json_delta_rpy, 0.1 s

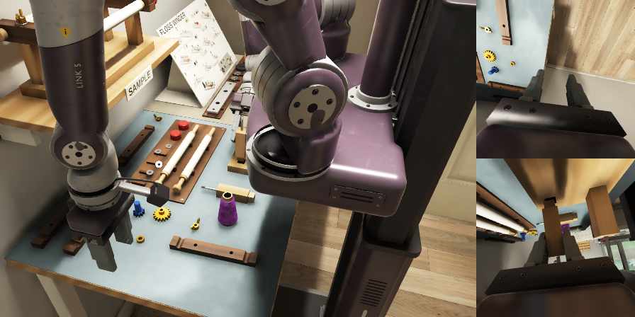R 225 -177 94, 2 77 -64, -100 3 0, 31. L 310 318 199, 0 0 -100, 0 100 0, 45. Base. Camera 24 639 700, 19 -76 -63, -97 -26 1

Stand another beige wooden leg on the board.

{"right": {"position": {"x": 0.0, "y": -0.2, "z": -1.6}, "grip": 0.00}}
